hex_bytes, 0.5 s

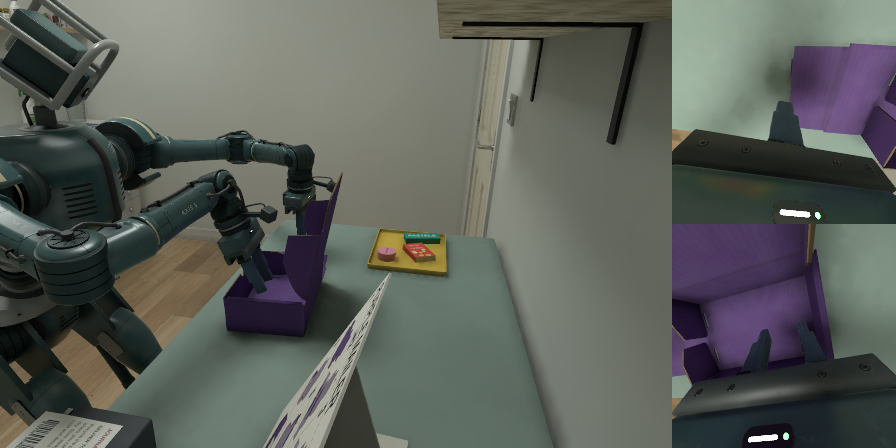R -140 437 824, 39 92 -2, -13 3 -99, 38. L -85 461 1152, 1 100 7, -29 7 -95, 0. Base. Camera 523, 1 35 94, 100 -2 0

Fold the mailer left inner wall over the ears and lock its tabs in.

73579EACF7824BC7D1A6C7FE7EB8128078007C1FFF800800800
